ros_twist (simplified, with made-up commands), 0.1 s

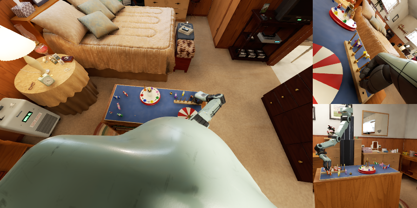R 684 -155 821, 12 -3 -99, 55 84 4, 2, tips 20 45 148, 31 65 150, 8 66 150, -13 50 70. Base. Head 21 62. Camera 69 23 1696, 45 17 -88, 37 -93 0

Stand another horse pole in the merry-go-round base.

twist: {linear: {x: -0.011, y: 0.002, z: 0.141}, angular: {x: 0.00, y: 0.00, z: 0.00}}
gripper: {position: 0.000}
thumb: {thumb_x: 0.000, thumb_y: 0.000, thumb_z: 0.000}
index: {index_x: 0.000, index_y: 0.000, index_z: 0.000}
middle: {middle_x: 0.000, middle_y: 0.000, middle_z: 0.000}
ring: {ring_x: 0.000, ring_y: 0.000, ring_z: 0.000}
cmd_vel: {linear: {x: 0.000, y: 0.000}, angular: {z: 0.00}}
head: {pan: 0.00, tilt: 0.00}
